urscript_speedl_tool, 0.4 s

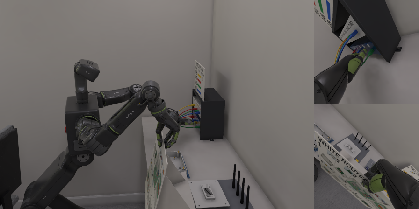R 15 531 1115, -27 96 -5, 94 27 20, 0, tips 15 37 124, 20 49 125, 4 47 124, -12 45 120, -28 48 109. L 175 850 1956, 16 96 25, -50 29 -82, 26, tips 56 -104 74, 27 -135 106, 4 -153 102, -18 -145 98, -40 -123 85. Base. Camera 905, -1 32 95, 100 2 0

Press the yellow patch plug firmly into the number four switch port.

speedl(in_tool([0.002, 0.001, -0.001, 0.00, 0.00, 0.00]), a=5) # right
rq_move(255) # right
set_thumb([0.000, 0.000, 0.000]) # right
set_index([0.000, 0.000, 0.000]) # right
set_middle([-0.001, 0.022, 0.014]) # right
set_ring([0.000, 0.000, 0.000]) # right
set_little([0.000, 0.000, 0.000]) # right
speedl(in_tool([0.001, 0.001, 0.000, 0.00, 0.00, 0.00]), a=5) # left
rq_move(191) # left
set_thumb([0.000, 0.000, 0.000]) # left
set_index([-0.002, 0.002, 0.000]) # left
set_middle([0.000, 0.000, 0.000]) # left
set_ring([0.000, 0.000, 0.000]) # left
set_little([0.000, 0.000, 0.000]) # left
set_base([0.000, 0.000, 0.000])
